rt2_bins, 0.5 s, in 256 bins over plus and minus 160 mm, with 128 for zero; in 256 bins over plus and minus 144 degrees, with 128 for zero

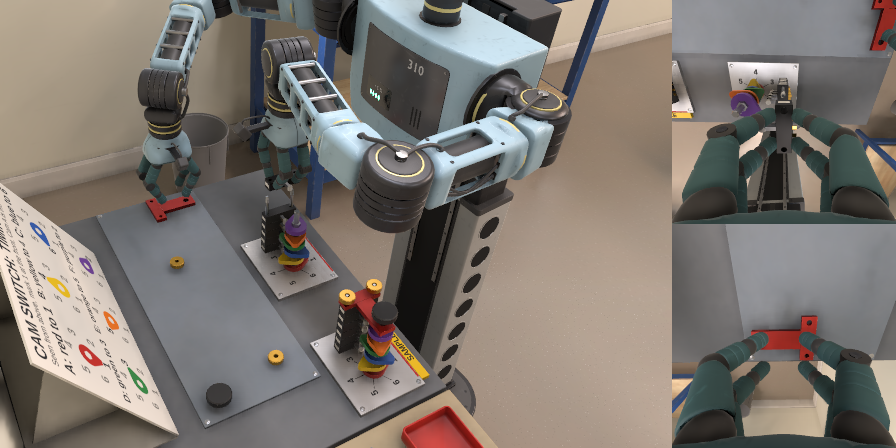R 424 -274 51, 0 0 -100, 99 -10 0, 31, tips 19 -24 131, 19 24 131, -19 24 131, -19 -24 131. L 305 -67 175, -1 0 -100, -9 -100 0, 13, tips 18 15 131, 19 -15 131, -19 -15 131, -19 15 131. Camera 853 699 887, -50 -56 -65, -79 60 9

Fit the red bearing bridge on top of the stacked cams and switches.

0 128 129 122 128 128 128 40 128 102 128 128 154 128 128 155 128 128 102 128 132 129 119 128 128 127 255 128 128 128 128 128 128 128 128 128 128 128 128
